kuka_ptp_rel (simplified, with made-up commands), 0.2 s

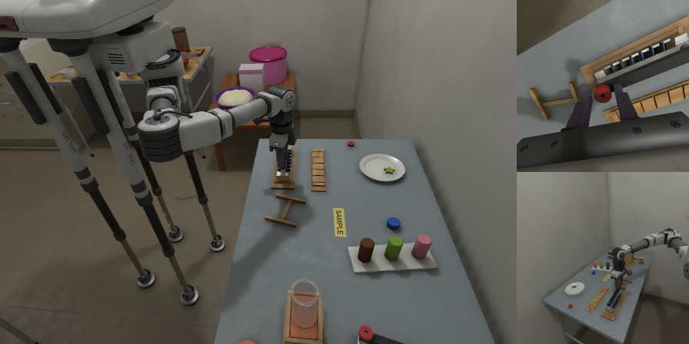R joints 63 98 -94 130 -86 82 -114, 608 8 97, -1 0 -100, -1 100 0, 36. Torso joints 621. Base. Camera 853 -749 736, -31 69 -65, 94 34 -9

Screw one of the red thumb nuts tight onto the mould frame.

PTP_REL {A1 0.07, A2 -1.55, A3 0.62, A4 -0.01, A5 -0.85, A6 1.45, A7 -22.61}
